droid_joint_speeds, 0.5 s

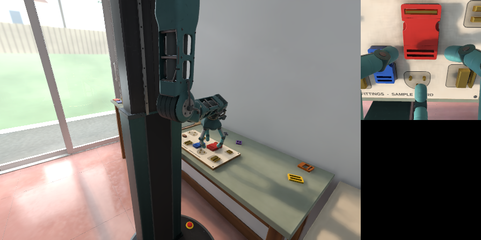R joints -103 -10 96 34 -59 122, -38 273 53, -2 4 -100, 86 -51 -4, 65, tips 0 -41 152, 37 21 152, -34 20 153. Torso joints 820. Base. Camera 458 -289 463, -74 56 -36, 60 80 0

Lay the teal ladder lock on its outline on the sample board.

[0.00, -0.02, 0.13, -0.03, -0.07, 0.06, 0.59, 0.000, 0.006, 0.000, -0.004, -0.002, 0.000, 0.003, -0.003, 0.000, 0.000, 0.000, 0.000, 0.000]
